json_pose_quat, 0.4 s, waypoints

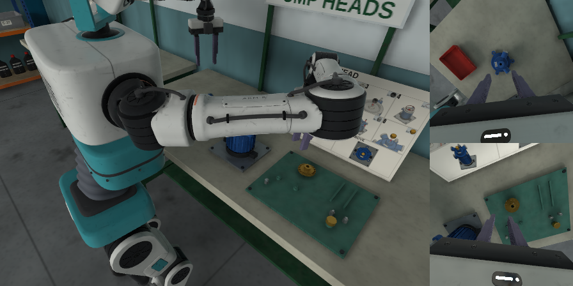R 520 -281 113, 0 2 -100, -36 -93 -2, 36. L 530 233 216, 0 0 -100, 93 -36 0, 60. Base. Camera -101 -614 625, 49 61 -63, 78 -62 1
{"right": {"position": [0.520, -0.281, 0.113], "rotation": [0.009, -0.983, 0.182, 0.001], "gripper": 0.036}, "left": {"position": [0.530, 0.233, 0.216], "rotation": [0.001, 0.826, 0.564, 0.001], "gripper": 0.060}, "base": [0.000, 0.000, 0.000]}

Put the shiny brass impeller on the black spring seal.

{"right": {"position": [0.533, -0.324, 0.063], "rotation": [0.000, -0.985, 0.175, 0.000]}}
